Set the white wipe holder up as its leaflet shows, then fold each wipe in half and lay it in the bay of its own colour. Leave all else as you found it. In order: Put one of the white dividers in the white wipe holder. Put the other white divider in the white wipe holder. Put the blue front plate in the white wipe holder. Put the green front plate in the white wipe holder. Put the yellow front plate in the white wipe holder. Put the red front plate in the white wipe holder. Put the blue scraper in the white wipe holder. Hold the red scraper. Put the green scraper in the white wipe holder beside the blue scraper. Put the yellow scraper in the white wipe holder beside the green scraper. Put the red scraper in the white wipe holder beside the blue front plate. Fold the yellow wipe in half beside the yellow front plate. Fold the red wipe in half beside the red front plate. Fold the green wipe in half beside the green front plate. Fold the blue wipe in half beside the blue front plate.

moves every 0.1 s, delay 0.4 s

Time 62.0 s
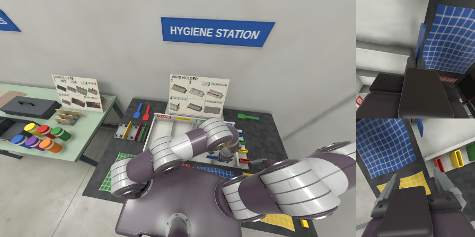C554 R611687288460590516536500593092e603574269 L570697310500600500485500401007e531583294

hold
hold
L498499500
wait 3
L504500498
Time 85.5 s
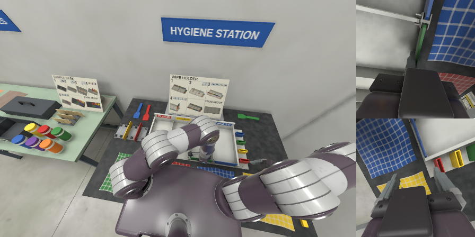C554 R611687288460590516536500593092e603574269 L543716312500600500485500401008e525592302

L499474500
L497470500
L489472502500498500500
L479478505500497500500
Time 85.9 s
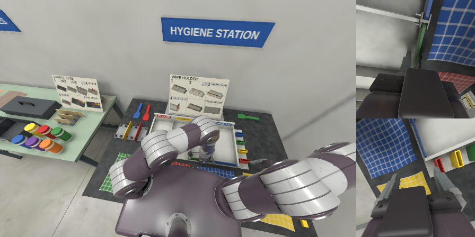C554 R611687288460590516536500593092e603574269 L542715312499600500485500401025e524590301

L468485509500495500500
L460490511500493500500
L456492512500492500500
L455492512500492501500
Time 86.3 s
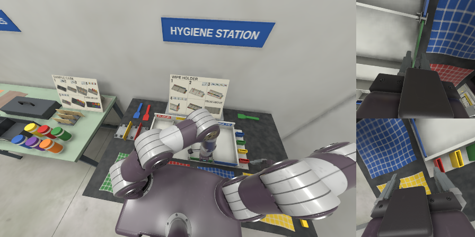C554 R611687288460590516536500593092e602574269 L541703313500600500486500401025e520580300

L455492512500492501500
L456492512500492501500
L456492512500492500500e469491514
L456492512499492500500
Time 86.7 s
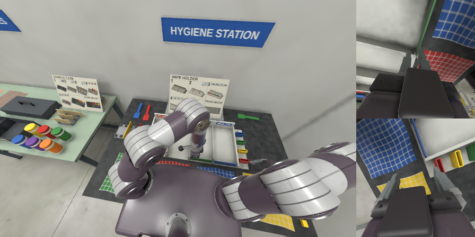C554 R611687288460590516536500593092e603574269 L526698317501600500495500400025e512573306

L456492512499492500500
L457492513500492500500
L457494514500491500500
L457495516499489500500
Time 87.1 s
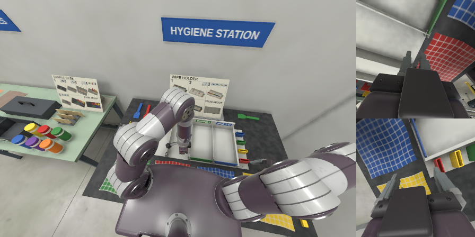C554 R611687288460590516536500593092e603574269 L508695322500600501506501400025e500568312

L458497519500487500500
L459500521500485500500
L459501522500483500500
L459500522500483500500
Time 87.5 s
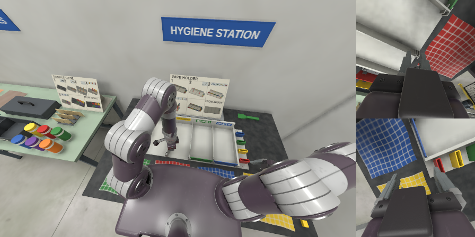C554 R612687288460590516536500593092e603574269 L489692327500600500518500402025e486565319

L459500522500483500500
L459501522500483500500
L458501522500483500500
L458501521501484500500
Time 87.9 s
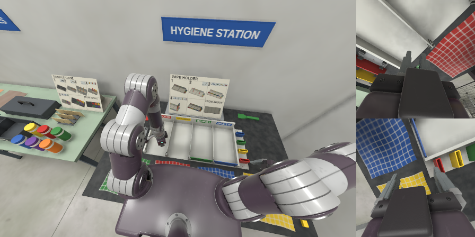C554 R612687288460590516536500593092e603574269 L472692334500600500538500408025e471565326

L457502520501483501500
L457503520500483501500
L458502521500483501500
L458502520500483501500
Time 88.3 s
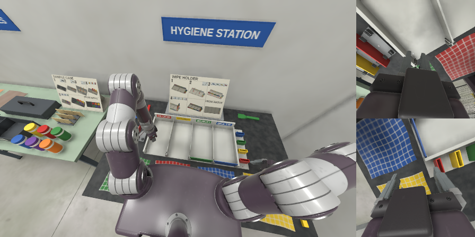C554 R612687288460590516536500593092e603574269 L455693343501600499559499420025e457567329

L458502520501483501500
L458502520501484501500
L458502520500484501500
L458502520500483501500
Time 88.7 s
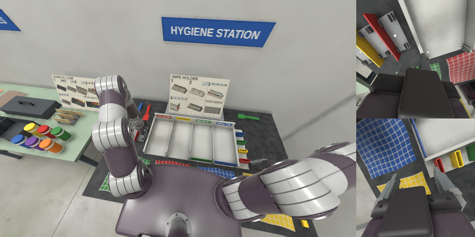C554 R612687288460590516536500593092e603574269 L440693350501600499575499434025e444570330

L458502520500483501500
L459502520500483501500
L463505518501485501500
L471510515501488501500
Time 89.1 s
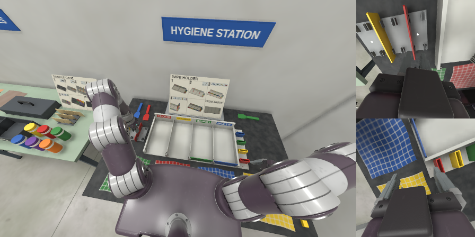C554 R612687288460590516536500593092e603574269 L421695359501600500590499456025e434575330

L482517510501493501500
L492522505
L498524502501499501500
L500523501
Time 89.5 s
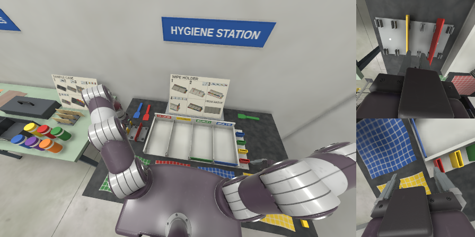C554 R612687288460590516536500593092e603574268 L404696367501600499598499478025e426583331

L500522500500499500500
L500521499
L500517499
L500511499
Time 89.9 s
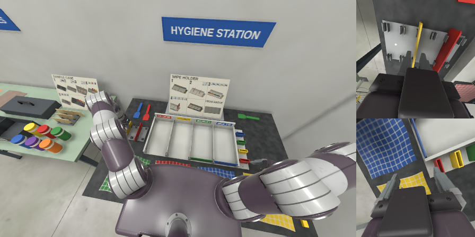C554 R612687288460591516536500593092e603574268 L400705370500600500599500484025e423593333

L500505499
hold
hold
hold
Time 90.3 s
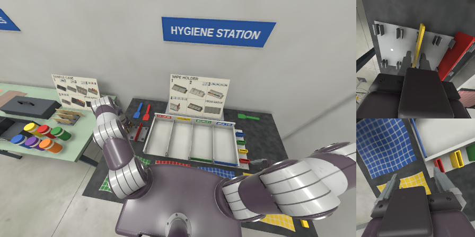C554 R612687287460591516536500593092e603574268 L400714370500600499599499485025e422601335

hold
hold
hold
L501499499
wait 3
L500499499500500500487
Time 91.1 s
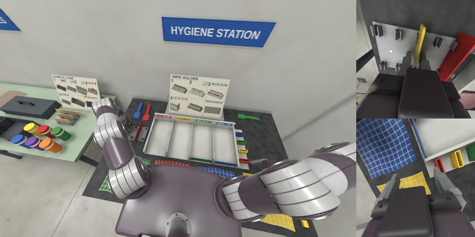C554 R612687287460591516536500593092e603574268 L400715370500600499599500485025e422602335

hold
hold
hold
L500499499501500500488
hold
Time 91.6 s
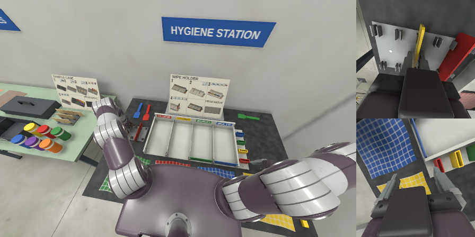C554 R612687287460591516536500593092e603574268 L400715370500600499599500485011e422602335

hold
hold
hold
hold
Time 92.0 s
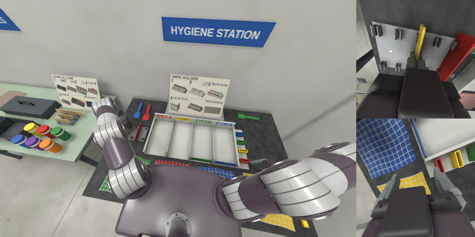C554 R612687287460591516536500593092e603574268 L400715370500600500599500485007e422602335

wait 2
L500496499
L500492499
L500485499
L500479499
L501472498
L502467496499501500500
